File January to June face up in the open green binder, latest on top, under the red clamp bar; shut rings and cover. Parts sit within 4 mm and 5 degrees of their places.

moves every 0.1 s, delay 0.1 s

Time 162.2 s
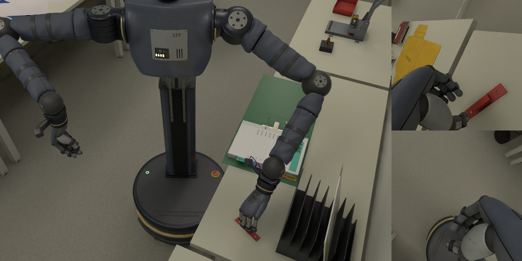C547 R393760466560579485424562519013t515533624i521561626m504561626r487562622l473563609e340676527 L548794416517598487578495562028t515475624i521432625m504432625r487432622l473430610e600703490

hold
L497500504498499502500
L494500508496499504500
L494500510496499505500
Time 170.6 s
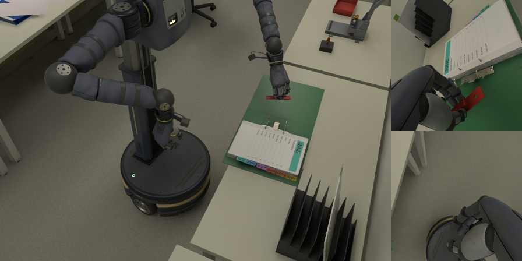C547 R483760479545579543443562445013t515533624i521561626m504561626r487562622l473563609e403676466 L591784564521598494504505600010t514468624i521443626m504443626r488447622l473447610e572706663

L488509447500520500500t501487496m500505497
L489511455500519500500t501486496i499508497
L491513465500516500500t501485495
L494514477499512500500i500509497
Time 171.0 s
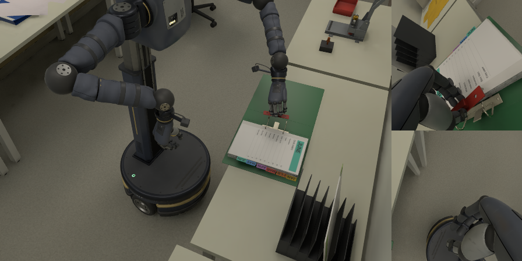C547 R484760479545579543443562445013t515533624i521561626m504561626r487562622l473563609e403676466 L586788544518598489529505595010t515468624i521443626m504443625r487448622l473447610e576709640

L497513487499508500500
L499511495
L500507498t500490497i499506497m500504498r500501500
hold
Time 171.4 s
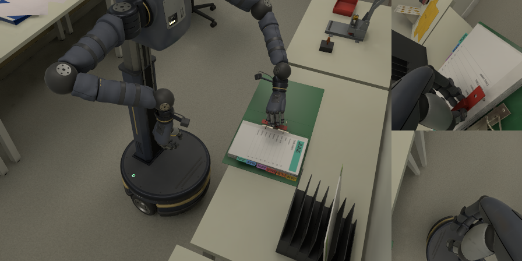C547 R484760479545579543443562445013t515533624i521561626m504561626r487562622l473563609e403676466 L584794535516598486544505590009t515467624i522443626m504443625r487448622l473447610e573715631

hold
hold
L500502500500501499500
L501504499499501499500
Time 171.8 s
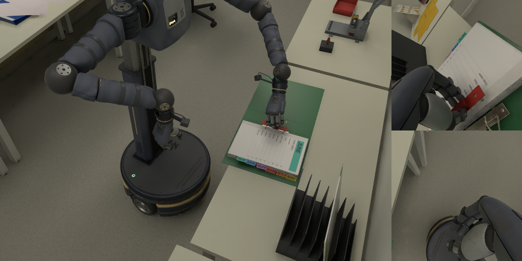C547 R483760479545579543444562445013t515533624i521561626m504561626r487562622l473563609e403676466 L584795535516598486544505590010t515468624i521443625m503443625r487448622l473447610e573715631

L501507498499501500500
L501509499
L500511500
L500510500
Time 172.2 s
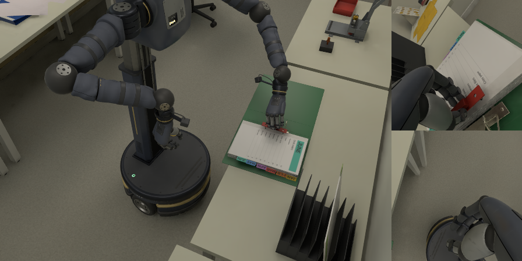C547 R483760479545579543443562445013t515533624i521561626m504561626r487562622l473563609e403676466 L584798534516598485545506589010t515468624i521443625m503443625r487448622l473447610e572717630

L500508500t499489497i500507498m501504498
L500505500i500508498
Lt499488497
L500501500i499507498
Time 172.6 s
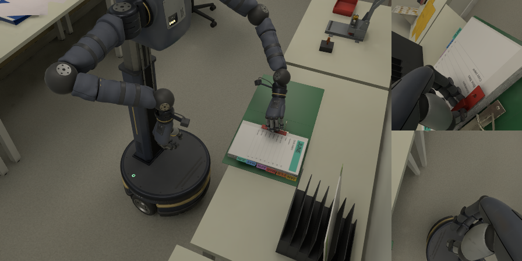C547 R483760479545579543443562445013t515533624i521561626m504561626r487562622l473563609e403676466 L585801534516598485545506589010t515468624i522443626m504443625r487448622l473447610e570720629

hold
hold
Lt500485495i499509497m500505498
L500501501500501500500
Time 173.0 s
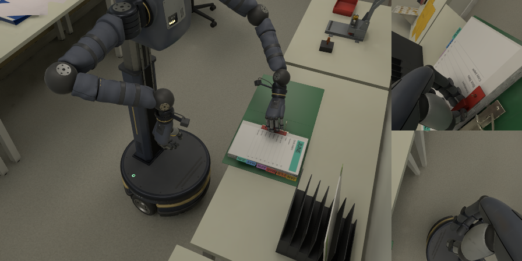C547 R483760479545579543444562445013t515533624i521561626m504561626r487562622l473563609e403676466 L584802534517597485545506589010t515468624i521443626m504443625r487448622l473447610e570720629

Lt500495499i500503499m500501499
L500501500t500501500i500499500m500499500r500499500l500499500
Lt500503500i500498500m500498500r500498500l500497500
Lt500503500i500497500m500496500r500496500l500496500
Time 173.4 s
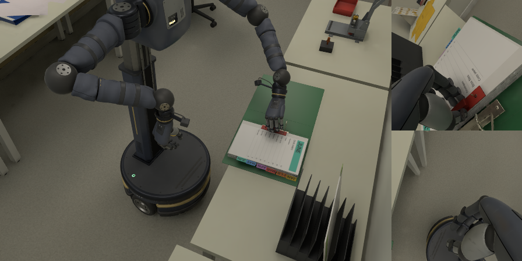C547 R483760479545579543444562445013t515533624i521561626m504561626r487562622l473563609e403676466 L585802534517597485546506589011t515469624i521442626m504443625r487448622l473446610e570720629

L500499500t500504500i500496500m500495500r500495500l500495500
L500497500t500511500i500486499m500487500r500483500l500482500
L500495500t500518500i500482499m500482500r500478500l499477500
L500495501t500523500i500477500m500480501r501475500l498474500e504494501
